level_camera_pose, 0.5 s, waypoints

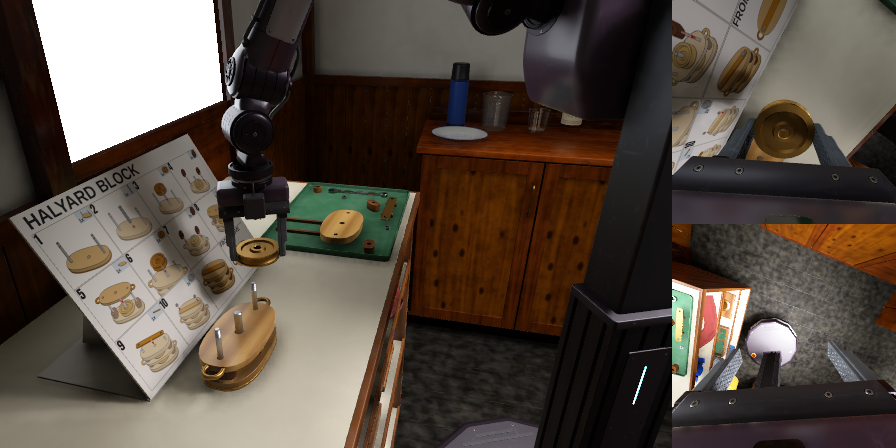R 559 129 1267, 0 100 0, 98 0 18, 110. L -133 387 721, 0 100 0, 98 0 20, 70. Base. Camera 1371, 0 42 91, 100 0 0
R640532567500600500598500518110 L467597430500600500598500520070 B500500500

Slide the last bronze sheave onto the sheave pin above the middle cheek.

L463599401500600501599500511060
